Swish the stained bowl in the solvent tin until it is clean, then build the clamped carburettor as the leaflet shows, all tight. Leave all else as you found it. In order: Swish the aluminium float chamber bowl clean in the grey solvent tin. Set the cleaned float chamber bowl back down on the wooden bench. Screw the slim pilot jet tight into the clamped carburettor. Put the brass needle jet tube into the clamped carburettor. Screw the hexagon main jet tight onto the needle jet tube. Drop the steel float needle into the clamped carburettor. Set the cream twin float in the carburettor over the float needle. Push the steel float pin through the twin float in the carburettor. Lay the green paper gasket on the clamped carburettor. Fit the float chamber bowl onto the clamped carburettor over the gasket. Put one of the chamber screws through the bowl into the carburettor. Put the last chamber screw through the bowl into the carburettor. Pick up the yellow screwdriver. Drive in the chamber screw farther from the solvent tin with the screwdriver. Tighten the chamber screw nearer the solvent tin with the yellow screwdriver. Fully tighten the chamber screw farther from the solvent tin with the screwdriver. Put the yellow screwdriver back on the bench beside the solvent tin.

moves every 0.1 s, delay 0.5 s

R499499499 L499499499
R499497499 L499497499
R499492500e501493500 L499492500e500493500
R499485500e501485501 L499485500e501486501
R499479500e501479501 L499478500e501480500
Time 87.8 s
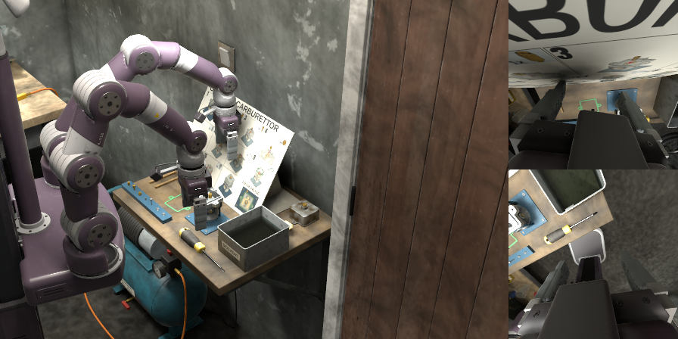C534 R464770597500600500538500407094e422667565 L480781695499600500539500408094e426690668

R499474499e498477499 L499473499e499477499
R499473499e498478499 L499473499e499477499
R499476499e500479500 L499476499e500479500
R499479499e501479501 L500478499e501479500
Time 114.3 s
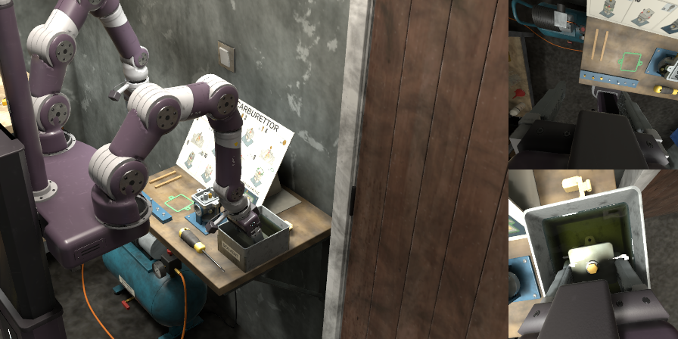C534 R502810621526594521563500423069e479687602 L416763698500600500564500423094e394647668

R478498484
R483498481
R499500490
R516500504
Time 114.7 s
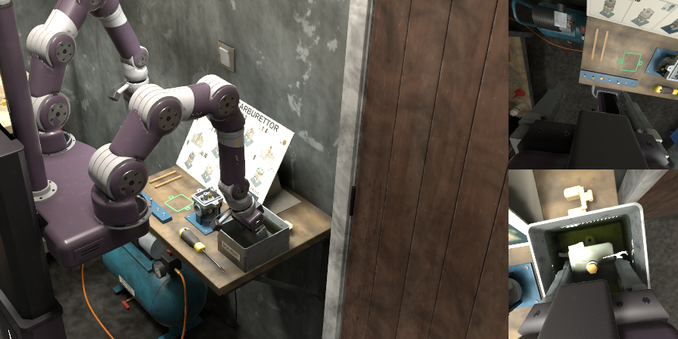C534 R505810624526594521563500423069e480687603 L416763698500600500564500423094e394647668

R521499515
R516498518
R499498508
R483499494
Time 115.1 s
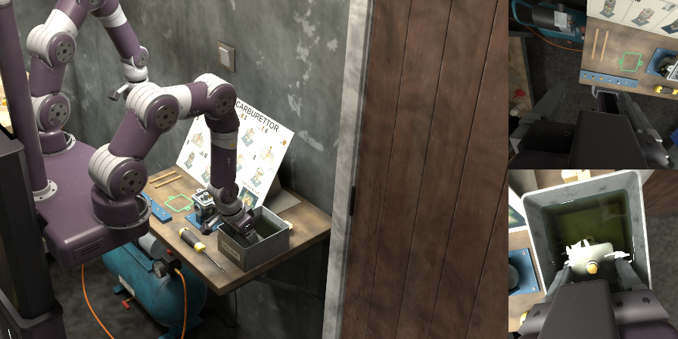C534 R498810618526594522563500423069e478686602 L416763698500600500564500423094e394647668

R478499483
R483499481
R500500491
R516500504
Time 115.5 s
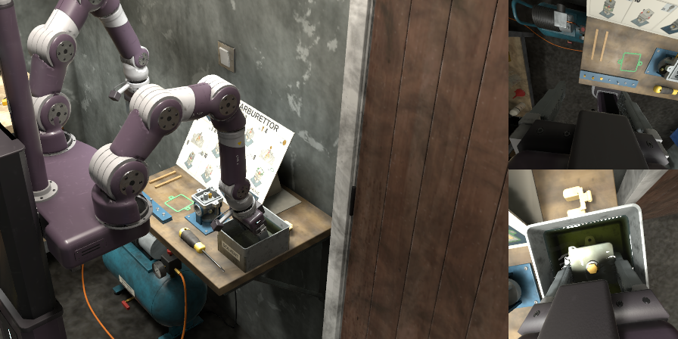C534 R505810624526594521563500423069e480687603 L416763698500600500564500423094e394647668

R521499515
R516498518
R499498508
R483498495
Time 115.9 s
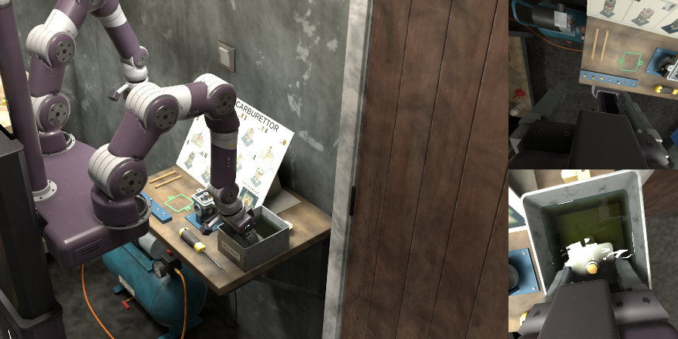C534 R498810618526594522563500423069e478686602 L416763698500600500564500423094e394647668

R477499484
R483499481
R500500490
R516500503
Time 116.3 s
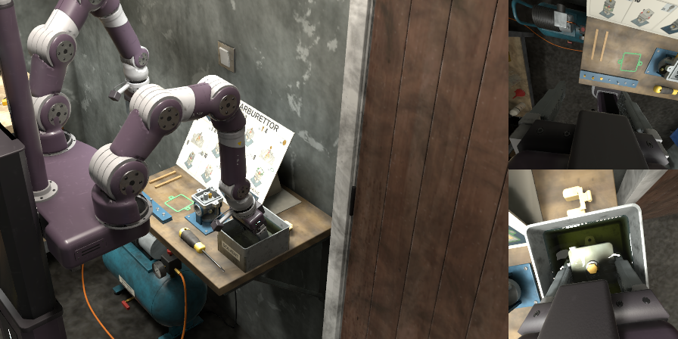C534 R505810624526594521563500423069e480687603 L416763698500600500564500423094e394647668

R521499515
R516498518
R498498508
R483498495
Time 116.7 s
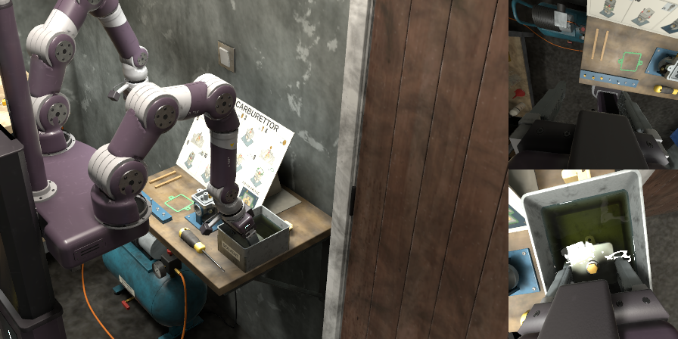C534 R498810618526594522563500423069e478686602 L416763698500600500564500423094e394647668

R477499483
R483499480
R500500490
R516500504
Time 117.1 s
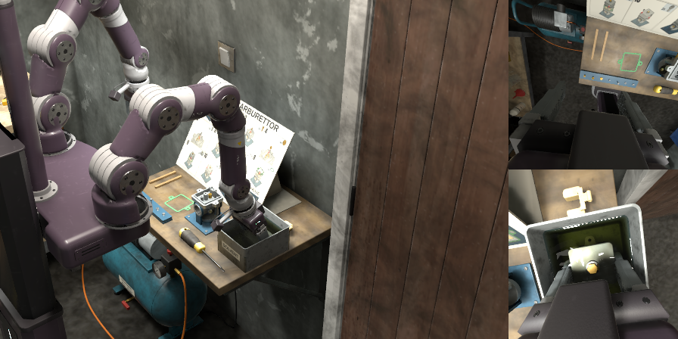C534 R505810624526594521563500423069e480687603 L416763698500600500564500423094e394647668

R521500515
R516498519
R499498508
R483498495
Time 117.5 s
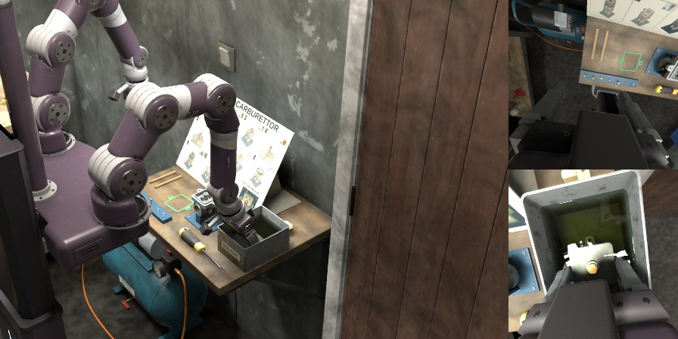C534 R498810618526594522563500423069e478686602 L416763698500600500564500423094e394647668

R477499483
R483499480
R500500490
R516500504
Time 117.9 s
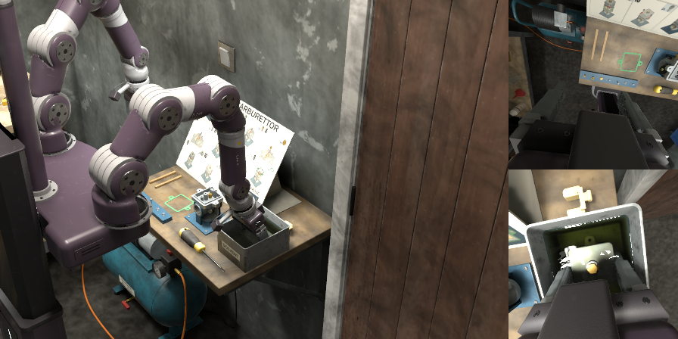C534 R505810624526594521563500423069e480687603 L416763698500600500564500423094e394647668

R521499515
R516498518
R498498508
R483498495
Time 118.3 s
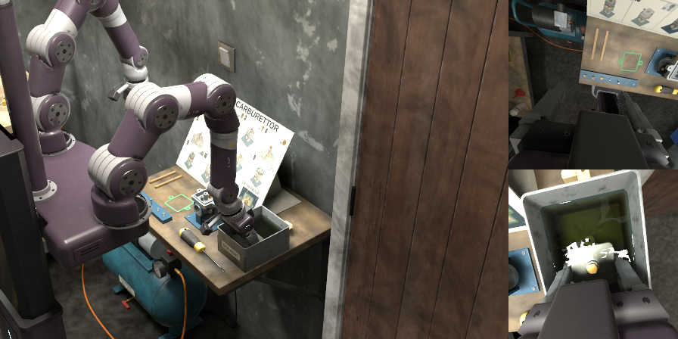C534 R498810618526594522563500423069e478686602 L416763698500600500564500423094e394647668

R477499484
R483499481
R499500493
R511500506
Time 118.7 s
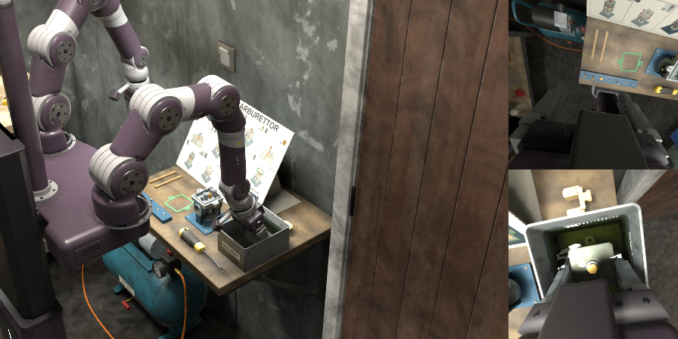C534 R505810623526594521563500423069e480687602 L416763698500600500564500423094e394647668

R511499509
hold
R500499500
hold
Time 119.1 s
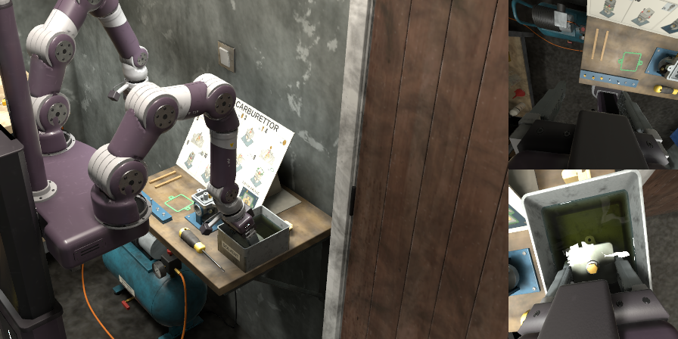C534 R498810618526594522563500423069e478686602 L416763698500600500564500423094e394647668

R501499500
R508499506
R513499511
R501499504
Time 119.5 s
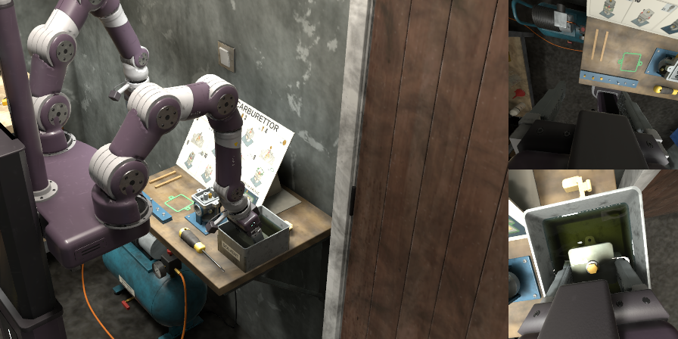C534 R502810621526594521563500423069e479687602 L416763698500600500564500423094e394647668

R485498494
R477499483
R482499481
R500499490
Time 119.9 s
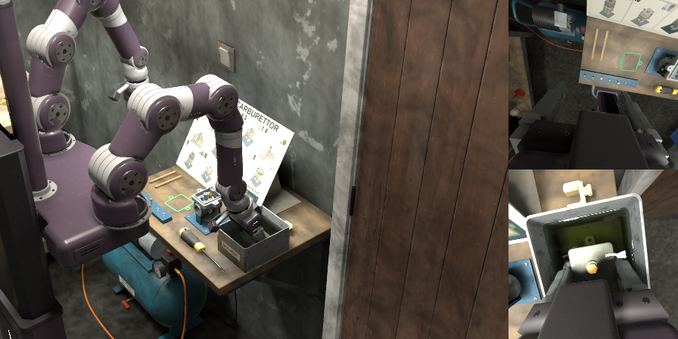C534 R504810622526594521563500423069e479687602 L416763698500600500564500423094e394647668

R516500504
R522500515
R516499518
R498498508
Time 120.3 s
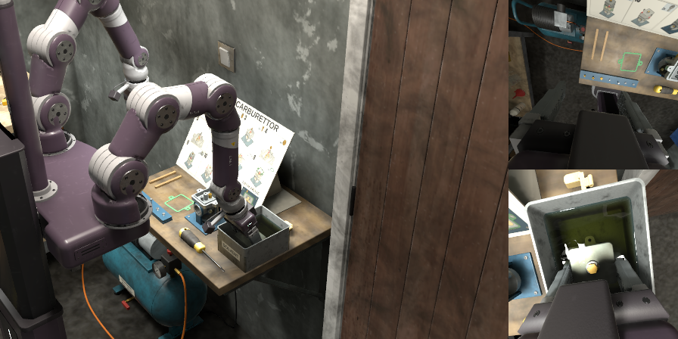C534 R499810619526594521563500423069e478687603 L416763698500600500564500423094e394647668

R483497495
R477498483
R483499480
R500500490
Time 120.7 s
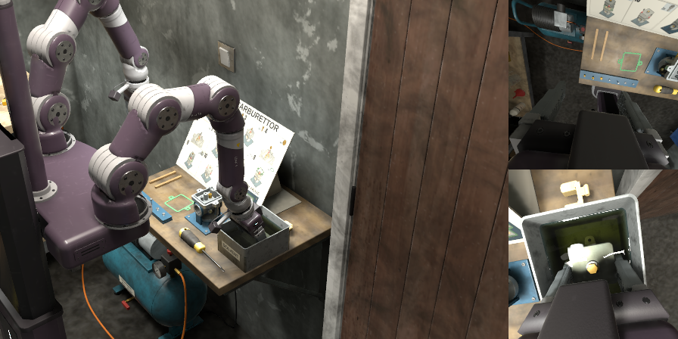C534 R505810622526594521563500423069e480687602 L416763698500600500564500423094e394647668

R516500504
R521499515
R516499518
R499499508
